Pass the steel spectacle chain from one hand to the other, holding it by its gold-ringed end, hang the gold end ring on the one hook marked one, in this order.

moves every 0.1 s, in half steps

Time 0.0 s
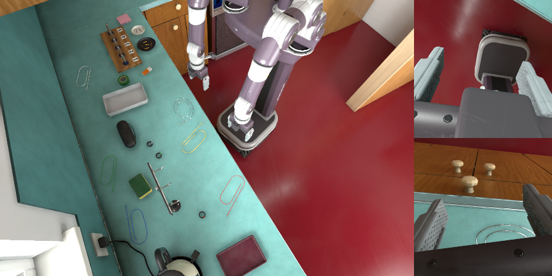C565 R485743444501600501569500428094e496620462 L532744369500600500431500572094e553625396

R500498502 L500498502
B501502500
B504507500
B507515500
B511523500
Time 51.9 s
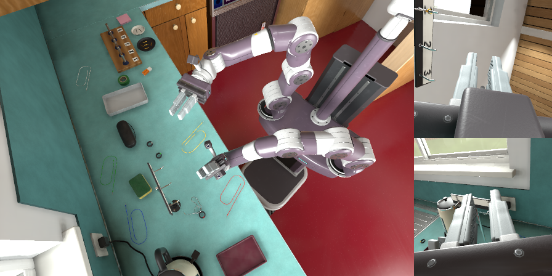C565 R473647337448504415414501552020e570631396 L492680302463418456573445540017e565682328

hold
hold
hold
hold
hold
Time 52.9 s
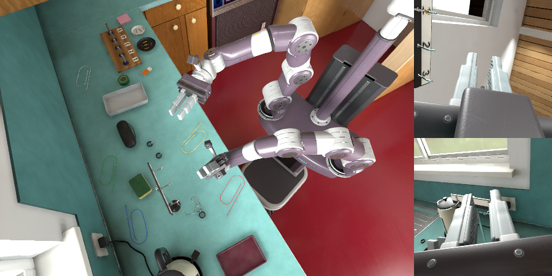C565 R473647337448504415415501552020e570631396 L492680302464418456574446540017e565682328

hold
hold
hold
hold
hold
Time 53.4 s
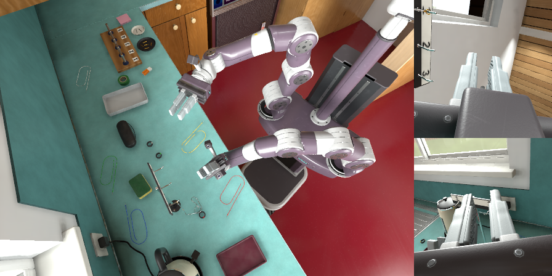C565 R473647337448504415415501552020e570631396 L492680302464418456574446540017e565682328

hold
hold
hold
hold
hold
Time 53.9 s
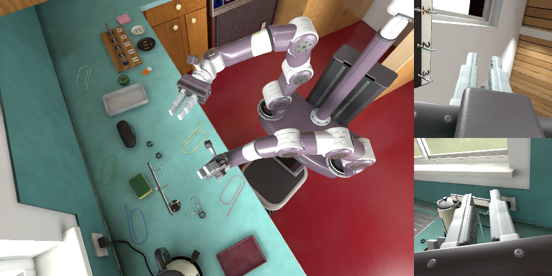C565 R473647337448504415415501552020e570631396 L492680302464418456574446540017e565682328

done
